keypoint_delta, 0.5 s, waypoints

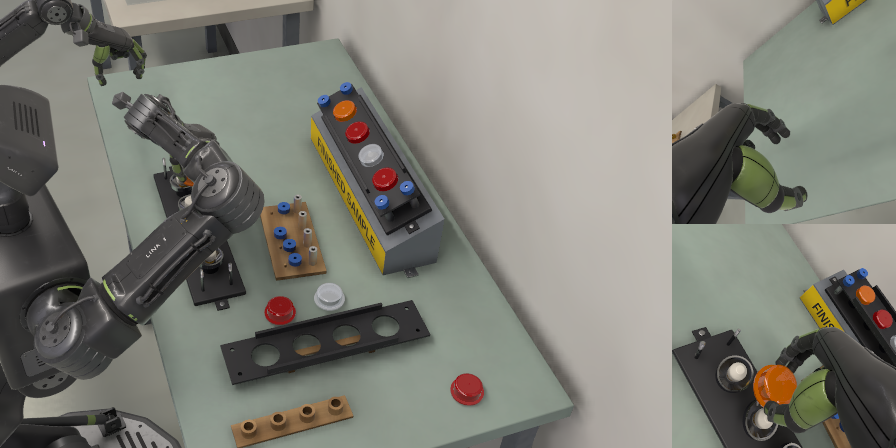R -228 1155 1330, 0 100 0, 66 0 76, 41, tips 15 19 124, 24 75 125, 6 75 125, -10 43 56, -22 42 51. L -416 1128 1601, 0 100 1, -88 1 -47, 62, tips 15 -8 124, 24 -85 125, 7 -85 125, -10 -40 66, -21 -39 60. Base. Camera 1261, 3 70 72, 100 -5 0

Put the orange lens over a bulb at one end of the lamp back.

R470498534511500510489500490t501514498i499493499m500493498r500500500l500500500 L500500500497500497505500501t500500500i500500500m500499500l500500499 B500500500
